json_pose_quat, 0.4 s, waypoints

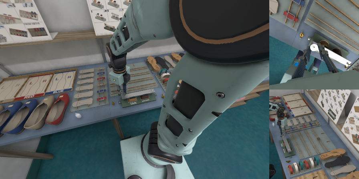R 354 100 99, 0 0 -100, 71 -70 0, 31. Base. Camera -5 116 552, 62 -16 -77, -25 -97 0
{"arm": {"position": [0.354, 0.100, 0.099], "rotation": [0.001, -0.923, -0.384, 0.001], "gripper": 0.031}, "base": [0.000, 0.000, 0.000]}

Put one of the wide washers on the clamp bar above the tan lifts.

{"arm": {"position": [0.354, 0.100, 0.091], "gripper": 0.021}}
